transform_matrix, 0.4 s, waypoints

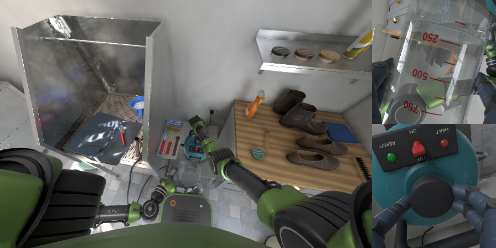R 590 -49 744, 4 15 -99, 24 96 15, 52, tips 0 -38 145, 12 31 146, -12 30 146. L 258 7 949, 49 -85 -20, 84 52 -17, 113, tips 0 67 147, 12 -60 149, -12 -67 148. Base. Head 5 55. Camera 105 8 1650, 57 5 -82, 9 -100 0
right matrix: -0.970 0.240 0.042 0.590 0.243 0.958 0.149 -0.049 -0.004 0.155 -0.988 0.744; gripper: 0.052; thumb: 0.000 -0.038 0.145; index: 0.012 0.031 0.146; middle: -0.012 0.030 0.146
left matrix: -0.248 0.837 0.487 0.258 0.085 0.520 -0.850 0.007 -0.965 -0.170 -0.200 0.949; gripper: 0.113; thumb: 0.000 0.067 0.147; index: 0.012 -0.060 0.149; middle: -0.012 -0.067 0.148
base: 0.000 0.000 0.000
head: 0.086 0.960

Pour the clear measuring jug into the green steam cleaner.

right matrix: -0.509 0.851 0.133 0.589 0.861 0.502 0.084 -0.052 0.005 0.157 -0.988 0.744; gripper: 0.037; thumb: 0.000 -0.011 0.139; index: 0.012 0.007 0.139; middle: -0.012 0.008 0.139
left matrix: -0.248 0.837 0.487 0.257 0.084 0.519 -0.850 0.007 -0.965 -0.170 -0.199 0.950; gripper: 0.098; thumb: 0.000 0.043 0.152; index: 0.012 -0.030 0.150; middle: -0.012 -0.056 0.151
head: 0.084 0.960
